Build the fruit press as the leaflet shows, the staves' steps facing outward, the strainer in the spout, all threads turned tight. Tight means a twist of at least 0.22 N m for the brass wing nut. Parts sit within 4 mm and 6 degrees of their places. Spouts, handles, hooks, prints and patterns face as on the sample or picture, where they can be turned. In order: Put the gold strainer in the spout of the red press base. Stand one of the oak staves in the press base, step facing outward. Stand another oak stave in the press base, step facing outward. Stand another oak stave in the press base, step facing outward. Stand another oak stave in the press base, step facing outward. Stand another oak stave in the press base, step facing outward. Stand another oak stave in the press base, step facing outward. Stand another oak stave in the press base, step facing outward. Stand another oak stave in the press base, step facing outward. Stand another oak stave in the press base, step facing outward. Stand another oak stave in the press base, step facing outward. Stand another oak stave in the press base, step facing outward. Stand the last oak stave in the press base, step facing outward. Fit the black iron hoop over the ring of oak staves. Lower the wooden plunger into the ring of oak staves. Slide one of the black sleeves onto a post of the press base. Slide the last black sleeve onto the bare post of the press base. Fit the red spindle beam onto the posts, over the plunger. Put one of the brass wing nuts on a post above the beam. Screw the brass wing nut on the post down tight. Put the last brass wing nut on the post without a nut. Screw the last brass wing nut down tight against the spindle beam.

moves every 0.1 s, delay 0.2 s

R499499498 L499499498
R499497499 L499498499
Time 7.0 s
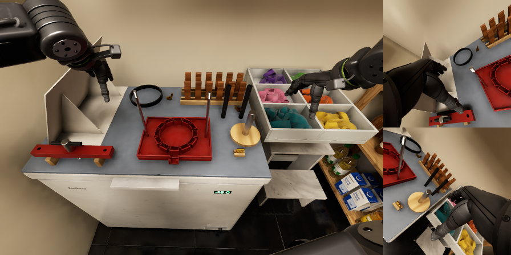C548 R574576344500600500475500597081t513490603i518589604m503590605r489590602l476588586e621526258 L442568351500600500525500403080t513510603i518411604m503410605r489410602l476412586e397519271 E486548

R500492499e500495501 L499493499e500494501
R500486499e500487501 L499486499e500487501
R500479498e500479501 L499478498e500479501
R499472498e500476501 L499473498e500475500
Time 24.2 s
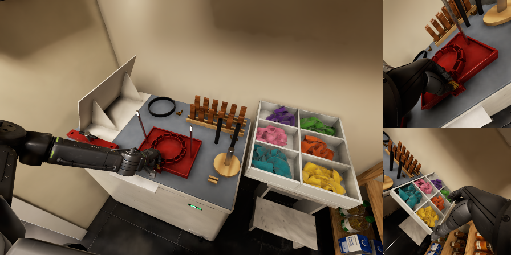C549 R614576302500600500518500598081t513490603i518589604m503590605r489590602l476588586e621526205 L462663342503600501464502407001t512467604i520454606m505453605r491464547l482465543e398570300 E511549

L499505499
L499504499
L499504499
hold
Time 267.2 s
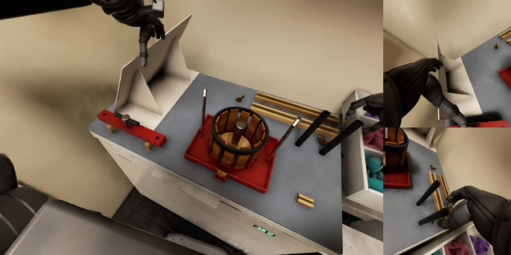C553 R612590326500600500469500595036t512515604i520564606m505564606r491534556l482532550e627540230 L475557358500600502480502402080t513526594i518396594m504395596r489395592l476399575e401519302 E517552

hold
Rt500502500i500498500m500498500
R499500499500500499500t500506500i500494500m500494500
hold
Rt500505500i500494500m500494500
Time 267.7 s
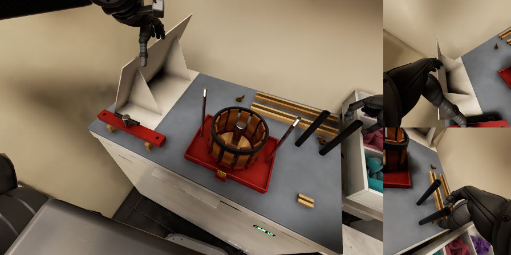C553 R612591326500600500469500595034t513516604i520563606m505562606r491534556l482532550e627541230 L475557358500600502480502402080t513526594i518396594m504395596r489395592l476399575e401519302 E517552

Rt500504500i500494500m500494500
Rt500504500i500494500m500494500
Rt500504500i500494500m500494500
Rt500504500i500494500m500494500
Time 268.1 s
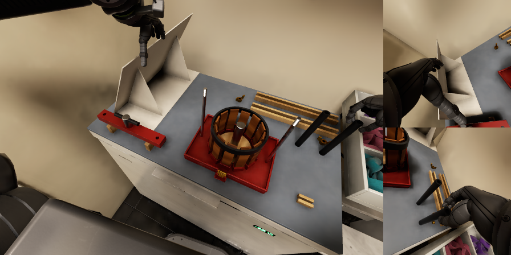C553 R612591326500600500469500595019t513522604i520554606m505554606r491534556l482532550e627541230 L475557358500600502480502402080t513526594i518396594m504395596r489395592l476399575e401519302 E517552

Rt500499500i500494499m500499499
Rt500503499i500498499m500498498
Rt501509498i500498499m500496498r500500498l501501498
hold
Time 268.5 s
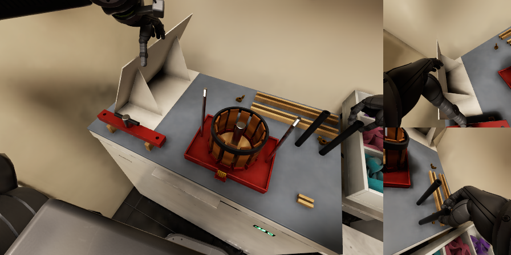C553 R612591326500600500469500595015t513522605i520549606m505551606r491534556l482532550e627541230 L475557358500600502480502402080t513526594i518396594m504395596r489395592l476399575e401519302 E517552

Rr500500497l501500498
Rt500507498l500500498
Ri499497499r500500498
Rr500500498l500500498
hold
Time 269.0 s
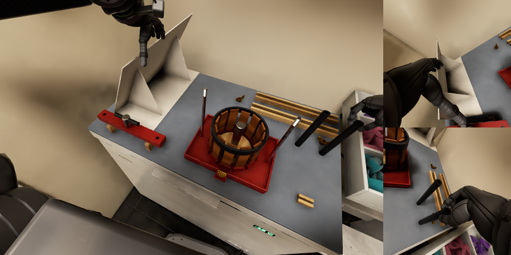C553 R612591326500600500469500595013t513525604i520549605m505551606r491534552l482533547e627541230 L475557358500600502480502402080t513526594i518396594m504395596r489395592l476399575e401519302 E517552

Rr500500498l501501498
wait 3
R500497499r500501499
R500493499
R499486499
R498477499m500495498
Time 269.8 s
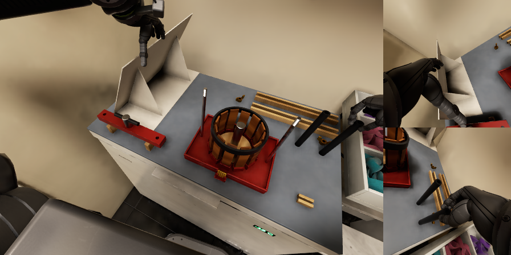C553 R613591326500600500469500595013t513525604i520549605m505551606r492535550l482534545e627541230 L475557358500600502480502402080t513526594i518396594m504395596r489395592l476399575e401519302 E517552

R494467498t501508498
R488460496t501509498i499496499m500494498r500501499l500501499
R478456494r500501498
R468454493e497483501
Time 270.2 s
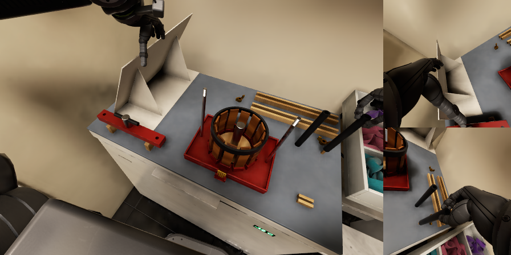C553 R612583325500600500469500595013t513525604i520549605m506551606r492535549l482534545e627539230 L475557358500600502480502402080t513526594i518396594m504395596r489395592l476399575e401519302 E517552

R462452492l500500499e496480503
R458451491e495479505
R459448491e494478507
R460446491e492476509
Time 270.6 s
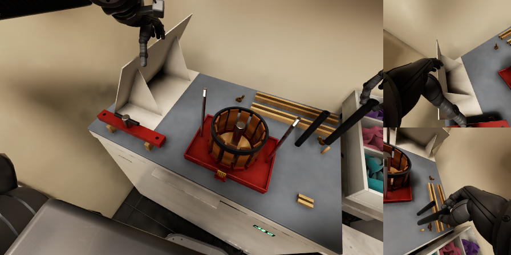C553 R601567323501600500469500595012t513525605i520549606m506551606r492536548l482535543e626534229 L475557358500600502480502402080t513526594i518396594m504395596r489395592l476399575e401519302 E517552

R462444491e490473511
R463444492e488472512
R462446492e487471512
R460450491e484468511
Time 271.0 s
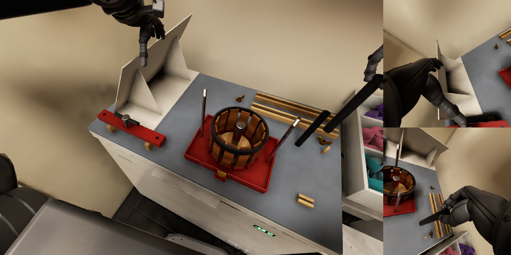C553 R587548320501600500469500595012t513525605i520549606m506551606r492536547l482535543e624526232 L475557358500600502480502402080t513526594i518396594m504395596r489395592l476399575e401519302 E517552

R456459490e482466508
R453469489e481468507
R456482490e484476507
R463493491e489484506
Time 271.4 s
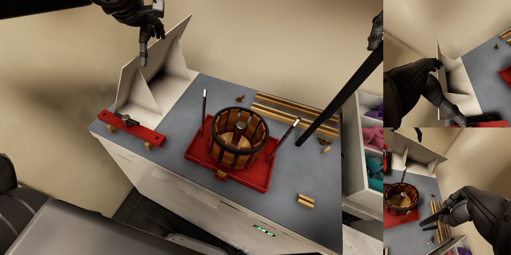C553 R573531317501600500469500595012t513525605i520549606m506551606r492536547l482535543e618515235 L475557358500600502480502402080t513526594i518396594m504395596r489395592l476399575e401519302 E517552

R475501494
R487504496
R496504498
hold
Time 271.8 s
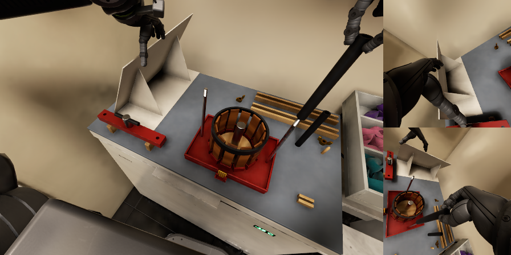C553 R561529315501600500469500595012t513525605i520549606m506551606r492536547l482535543e614508237 L475557358500600502480502402080t513526594i518396594m504395596r489395592l476399575e401519302 E517552

hold
hold
hold
hold
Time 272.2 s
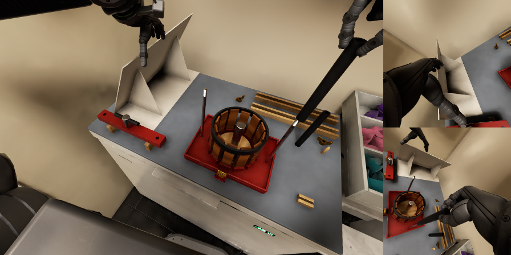C553 R560530315500600500469500595012t513525605i520549606m506551606r492536547l482535543e614508238 L475557358500600502480502402080t513526594i518396594m504395596r489395592l476399575e401519302 E517552

hold
R500499498
hold
R500499498
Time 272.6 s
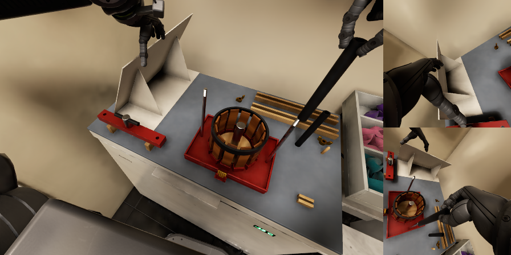C553 R560530315500600500469500595012t513525605i520549606m506551606r492536547l482535543e614508238 L475557358500600502480502402080t513526594i518396594m504395596r489395592l476399575e401519302 E517552

hold
hold
Rt499509497i500497499m499494497
R500498500
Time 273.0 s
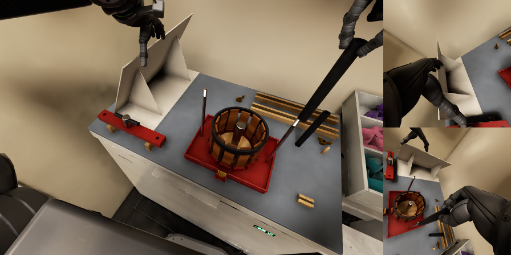C553 R560531315500600500469500595012t513525605i520549606m506551606r492536547l482535543e614508237 L475557358500600502480502402080t513526594i518396594m504395596r489395592l476399575e401519302 E517552

R499498500
R499499501
hold
R499499501
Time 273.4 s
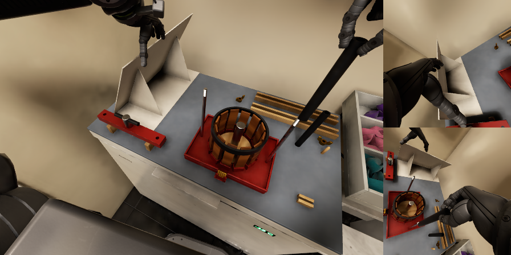C553 R560530315500600500469500595012t512525604i520549605m505551606r492536547l482535543e614508238 L475557358500600502480502402080t513526594i518396594m504395596r489395592l476399575e401519302 E517552

R498499500
R498500500
R499502499
R500503499
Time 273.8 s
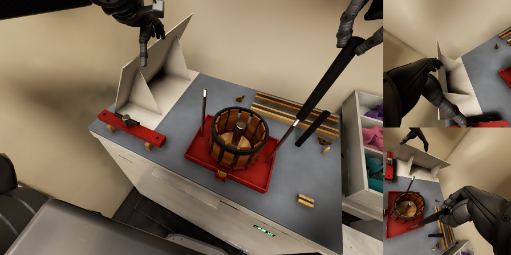C553 R560531316500600500469500595012t512525604i520549605m505551606r492536547l482535543e613508238 L475557358500600502480502402080t513526594i518396594m504395596r489395592l476399575e401519302 E517552

R500503498
R500503498
R500504498t501509498
R500504497
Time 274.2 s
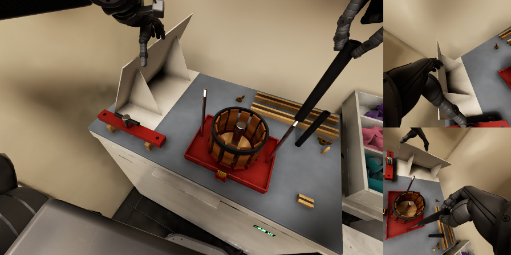C553 R559532316501600500469500595012t512525604i520549605m505551606r492536547l482535543e614508238 L475557358500600502480502402080t513526594i518396594m504395596r489395592l476399575e401519302 E517552

R500504496
R500504495
R500504495
R501504495
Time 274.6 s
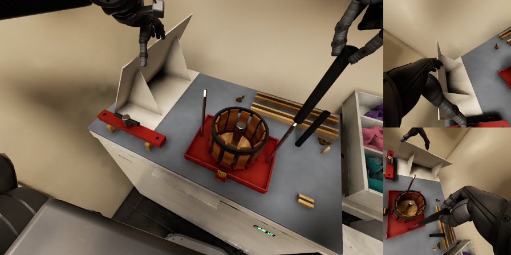C553 R560534315500600500469500595012t513525604i520549605m505551606r492536547l482535543e614509238 L475557358500600502480502402080t513526594i518396594m504395596r489395592l476399575e401519302 E517552

R500504495
R500504495
R500504496
R500504497
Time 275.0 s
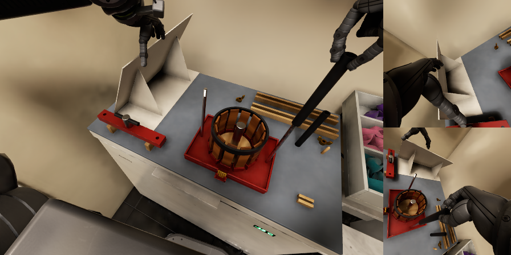C553 R560536314500600500469500595012t513525605i520549605m505551606r492536547l482535543e615510237 L475557358500600502480502402080t513526594i518396594m504395596r489395592l476399575e401519302 E517552

R500504498
R500504498
R500504498
hold
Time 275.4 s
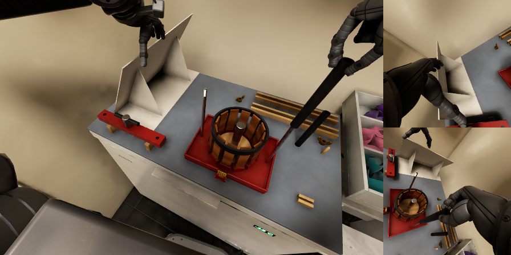C553 R560538314500600500469500595012t513525605i520549605m505551606r492536547l482535543e616511237 L475557358500600502480502402080t513526594i518396594m504395596r489395592l476399575e401519302 E517552

hold
hold
R499503500
R499508501
R499517503e501503503
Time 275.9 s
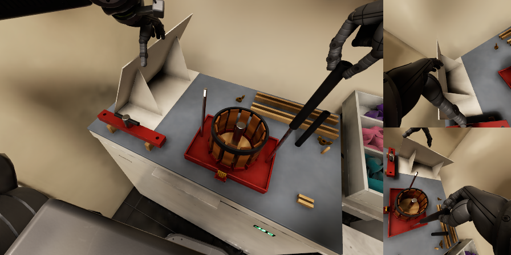C553 R560539313500600500469500595012t513525605i520549605m505551606r492536547l482535543e616512237 L475557358500600502479502402080t513526594i518396594m504395596r489395592l476399575e401519302 E517552

R499525504e502505503
R499534503e504508503
R499540500e505512504
R500543499e506514504
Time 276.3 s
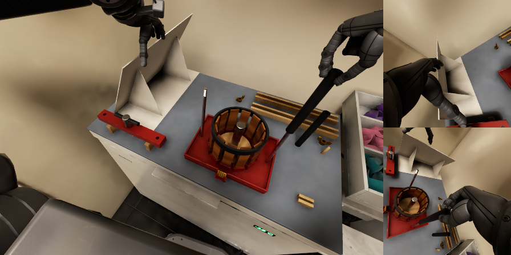C553 R560545315500600500469500595012t513525605i520549605m505551606r492536547l482535543e617513237 L475557358500600502480502402080t513526594i518396594m504395596r489395592l476399575e401519302 E517552

R500544499e507515504
R500545499e506515505
R500545498e504514507
R500545499
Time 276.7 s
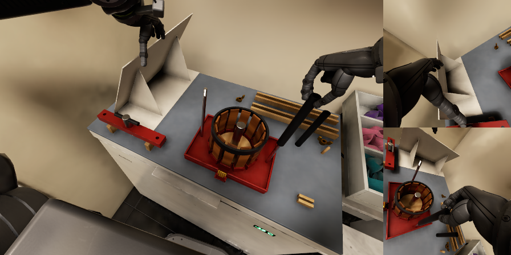C553 R560560315500600500469500595012t513525605i520549605m505551606r492536547l482535543e619517239 L475557358500600502479502402080t513526594i518396594m504395596r489395592l476399575e401519302 E517552

R500543499
R500538499
R500532499
R500522499
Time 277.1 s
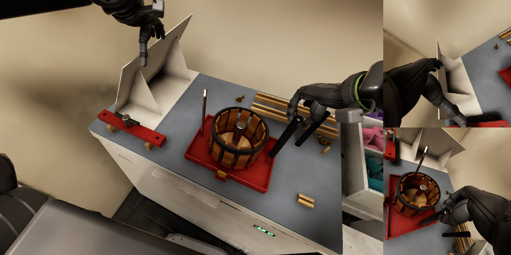C553 R560576316500600500469500595012t514524605i520549605m505550605r492536547l482535543e621523241 L475557358500600502480502402080t513526594i518396594m504395596r489395592l476399575e401519302 E517552

R500513499
hold
hold
hold
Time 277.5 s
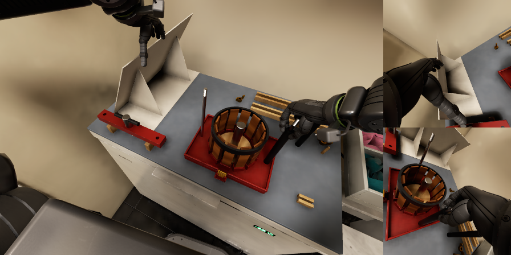C553 R560586315500600500469500595012t514524605i520549605m505550605r492536547l482535543e621527243 L475557358500600502480502402080t513526594i518396594m504395596r489395592l476399575e401519302 E517552

R500500499t499510497i499498499m500496498
hold
Rt499507498m500497499
R500500499t500502500i500499500m500499500
Rt500499500i501500500m499500500
Rt500499500i500501500m500501500
Rt500498500i500502500m500502500
Rt500498500i500503500m500503500
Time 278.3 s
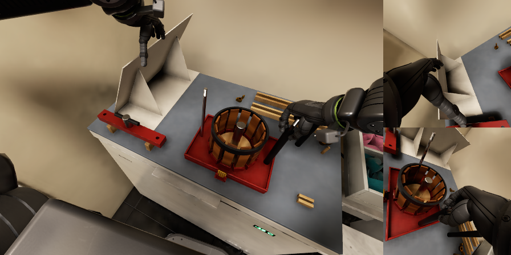C553 R560586315500600500469500595014t514524605i520549605m505551606r492536547l482535543e622527243 L475557358500600502480502402080t513526594i518396594m504395596r489395592l476399575e401519302 E517552

Rt500495500i500507500m500507500r500499501l500500501
Rt500491500i500513500m500511500r500499504l501498502
Rt499493500r500499503l500498504
Rt499497500l500499503
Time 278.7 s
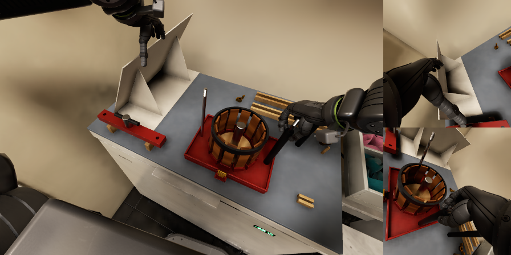C553 R560586315500600500469500595021t514520605i520553605m505555605r492536548l482535543e621527243 L475557358500600502480502402080t513526594i518396594m504395596r489395592l476399575e401519302 E517552

Rr500498503
Rl500500501
Rl500500501
Rr500500502l500500501
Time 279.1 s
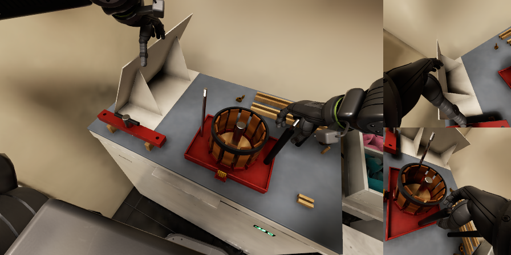C553 R560586315500600500469500595037t513514605i520564605m505564606r492534551l482533547e621527243 L475557358500600502480502402080t513526594i518396594m504395596r489395592l476399575e401519302 E517552

R500498499l501500501
R500493499r500501502l501500502
R499485499e498492498
R499475499e497488496
R500466499l500500501e497486493
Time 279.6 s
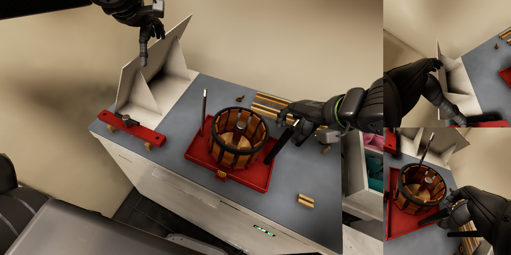C553 R560586315501600500469500595037t513515605i520564605m505564606r492533555l482533549e621527243 L475557358500600502480502402080t513526594i518396594m504395596r489395592l476399575e401519302 E517552

R504460500e498487490
R510457501501500499500e499489488
R520463506e501495489
R531472511501500498500e502499491
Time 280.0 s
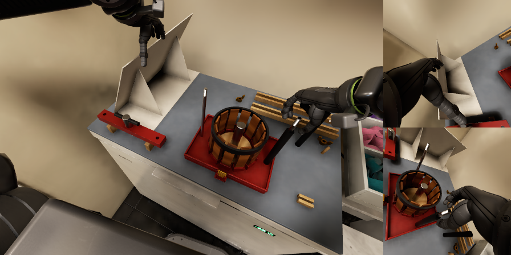C553 R560575316501600500469500595037t513515605i520564605m505564606r492534556l482533550e621522240 L475557358500600502480502402080t513526594i518396594m504395596r489395592l476399575e401519302 E517552

R542486519500500497500
R550497524499500496500
R553507527498500495500
R552514527
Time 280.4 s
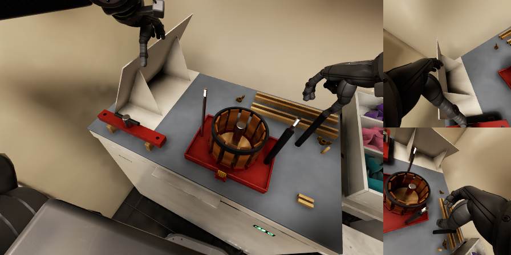C552 R570564320502600501469500595037t513515605i520564605m505564606r492534556l482533550e621522237 L475557358500600502479502402080t513526594i518396594m504395596r489395592l476399575e401519302 E517552

R545524525500500498500
R536532522501500501500
R524539516501501504500e502515509
R515540511502501505500
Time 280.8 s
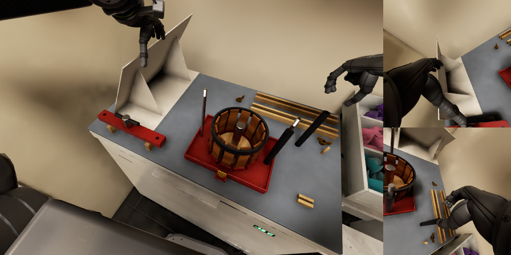C553 R588569329506600498468503595037t513515605i520564605m505564606r492534556l482533550e622526239 L475557358500600502480502402080t513526594i518396594m504395596r489395592l476399575e401520302 E517552

R507533505
R503522502501500502500
R500511500
hold
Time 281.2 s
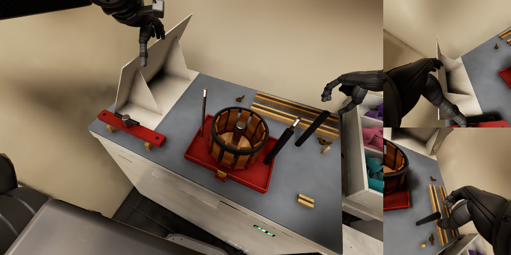C553 R595582334501600500469501595037t513515605i520564605m505564606r492534556l482533550e623531241 L475557358500600502480502402080t513526594i518396594m504395596r489395592l476399575e401519302 E517552

hold
hold
hold
hold
R499503499
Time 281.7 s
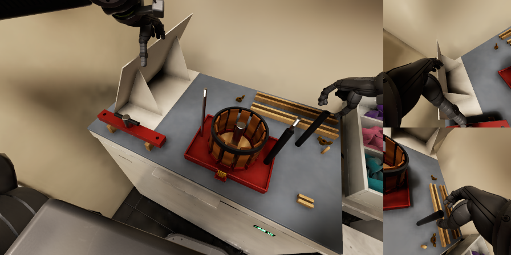C553 R595585335500600500469500595037t513515605i520564605m505564606r492534556l482533550e623533242 L475557358500600502480502402080t513526594i518396594m504395596r489395592l476399575e401519302 E517552

R499507499
R499513498
R500515498
R500513498
R500508499
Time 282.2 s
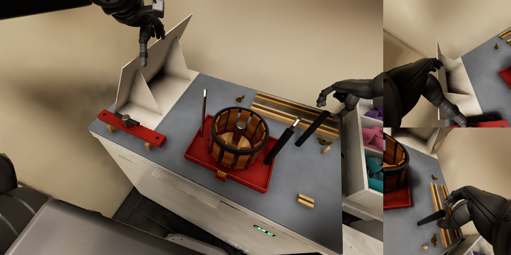C553 R595587335500600500469500595037t513515605i520564605m505564606r492534556l482533550e624533242 L475557358500600502479502402080t513526594i518396594m504395596r489395592l476399575e401519302 E517552

R500504499
hold
hold
hold
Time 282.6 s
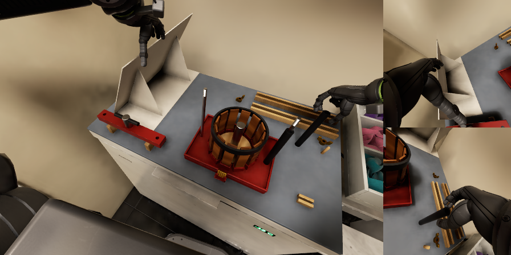C553 R595591334500600500469500595037t513515605i520564605m505564606r492534556l482533550e624535242 L475557358500600502479502402080t513526594i518396594m504395596r489395592l476399575e401519302 E517552

Rt500506500i500495500m500495500
hold
Rt500506500i500495500m500494500
Rt500505500i500495500m500494500
Rt500505500i500495500m500494500
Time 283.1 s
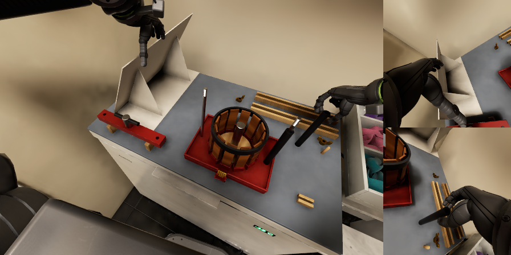C553 R595591335500600500469500595027t513519605i520560605m505559606r492534556l482533550e624535242 L475557358500600502480502402080t513526594i518396594m504395596r489395592l476399575e401519302 E517552

Rt500505500i500495500m500494500
Rt500505500i500494500m500494500
Rt500501500i500494500m500496500
Ri500494500m500500499
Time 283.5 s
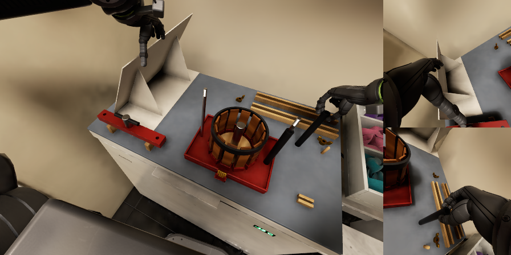C553 R595591335500600500469500595016t513525605i520554605m505553606r492534556l482533550e624535242 L475557358500600502480502402080t513526594i518396594m504395596r489395592l476399575e401519302 E517552

Rt500506498i499499499m500497498
Rt501512497i499498499m500495498r500500498l500500499
Rl500500498
Rt500509498r500500497
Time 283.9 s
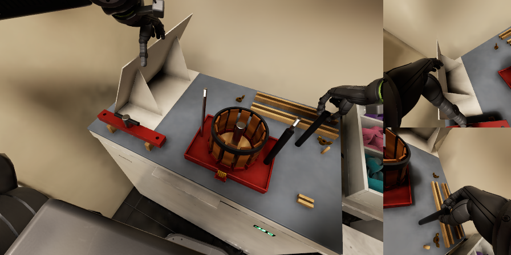C553 R595591335500600500469500595014t513525605i520550606m505552605r492534556l482533550e624535242 L475557358500600502480502402080t513526594i518396594m504395596r489395592l476399575e401519302 E517552

Ri499496499l501500498
Rr500500498l501500498
hold
Rr500500498l500500498
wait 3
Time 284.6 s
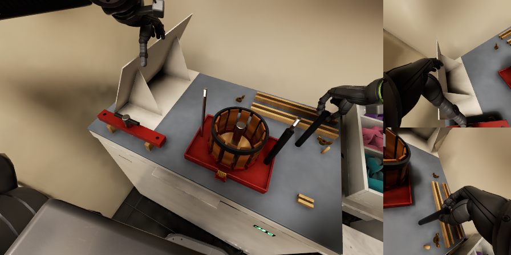C553 R595591335500600500469500595013t513526605i520551606m505551606r492533551l483533546e624535242 L475557358500600502480502402080t513526594i518396594m504395596r489395592l476399575e401519302 E517552

R499498499i500497499r499501499l500501499
R499494499
R499487499
R499478499
R494470499t501510497m500494497r500501499e497488500
R487463499t501511497i499496498l500501499e495484503
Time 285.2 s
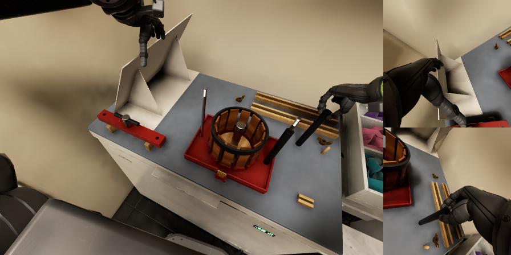C553 R595589334500600500469500595013t513526605i520551606m505552606r491534550l482534545e624534242 L475557358500600502480502402080t513526594i518396594m504395596r489395592l476399575e401519302 E517552

R475461500m500493497r500501499e493481507
R462461501r500501499e490479512
R452463502r500501499l500500499e487476517
R446462503r500501499e483474520
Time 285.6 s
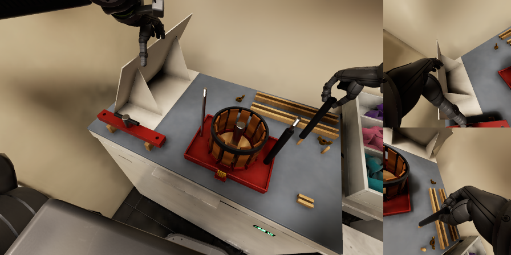C553 R589577335500600500469500595012t513526605i520550605m505551606r491535548l482535544e622530242 L475557358500600502480502402080t513526594i518396594m504395596r489395592l476399575e401519302 E517552

R445461503e480472521
R446459502e478471520
R448456502e476471520
R450454502e474471519
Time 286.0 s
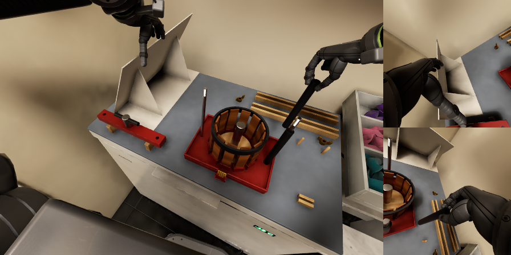C553 R571563336500600500469500595012t513526605i520550605m506551606r492536548l481535543e617520248 L475557358500600502480502402080t513526594i518396594m504395596r489395592l476399575e401519302 E517552

R451453502e471472518
R452452502e469472517
R452453502e467474517
R451454502e465475516
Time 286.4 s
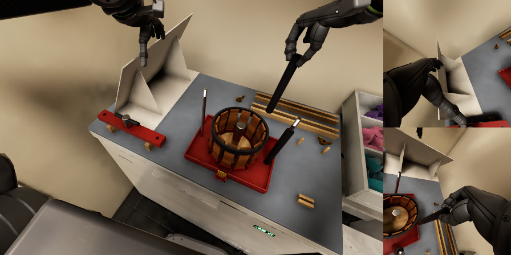C553 R553547337500600500469500595012t513526605i520550605m506551606r492536547l481535543e608510255 L475557358500600502480502402080t513526594i518396594m504395596r489395592l476399575e401519302 E517552

R448460502e462477517
R445467502e459479517
R442477502e457483518
R441485503e456487518
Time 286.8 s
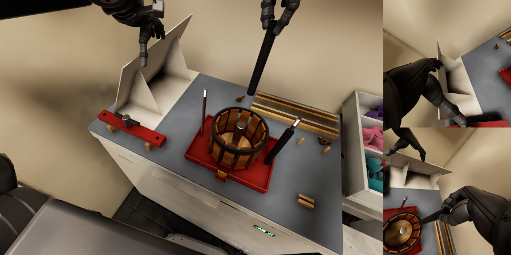C553 R535532338500600500469501595012t513526605i520550605m506551606r492536547l481535543e595500261 L475557358500600502480502402080t513526594i518396594m504395596r489395592l476399575e401519302 E517552

R446493502e460491516
R456499501501499501500e468495513
R471503500
R486505499
